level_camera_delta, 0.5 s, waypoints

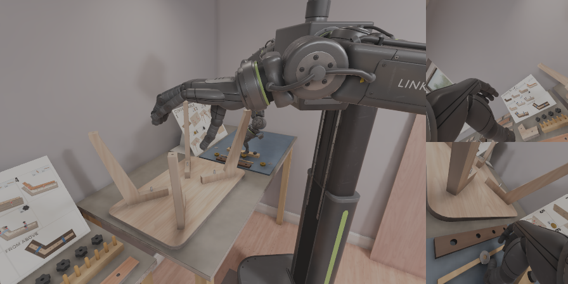R 144 558 1130, -1 100 0, -100 -1 -7, 21, tips 14 16 90, 14 62 91, 5 37 62, -8 34 56, -18 33 50. L -48 125 344, -51 85 12, 83 52 -20, 67, tips 12 1 105, 17 -79 106, 3 -79 105, -11 -79 102, -23 -80 90. Base. Camera 605, 0 39 92, 100 1 0

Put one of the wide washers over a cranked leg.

R500509499500500500501t500500500i500500500m500500500r500499500l500500500 L500500500499499500501t500500500i500500500r500500500l500500500 B500500500
